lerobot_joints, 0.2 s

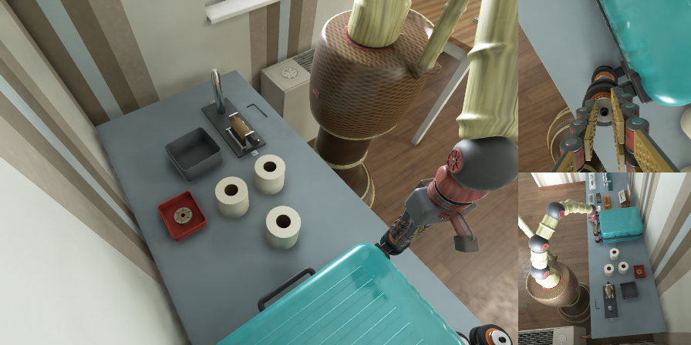R joints -68 32 26 78 0 44 167, 279 605 217, 0 -1 -100, 99 -16 0, 16. Torso joints 321. Base. Camera 652 736 828, -17 -54 -83, -95 32 -2
{"j1.pos": -67.6, "j2.pos": 31.9, "j3.pos": 26.1, "j4.pos": 77.7, "j5.pos": 0.0, "j6.pos": 44.3, "j7.pos": 166.7, "grip.pos": 12, "t1.pos": 321.3, "forward.pos": 0.0, "left.pos": 0.0, "turn_left.pos": 0.0}

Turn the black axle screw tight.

{"j1.pos": -67.9, "j2.pos": 31.5, "j3.pos": 26.2, "j4.pos": 77.9, "j5.pos": -0.1, "j6.pos": 44.4, "j7.pos": 143.6, "grip.pos": 12, "t1.pos": 321.3, "forward.pos": 0.0, "left.pos": -0.1, "turn_left.pos": 0.0}
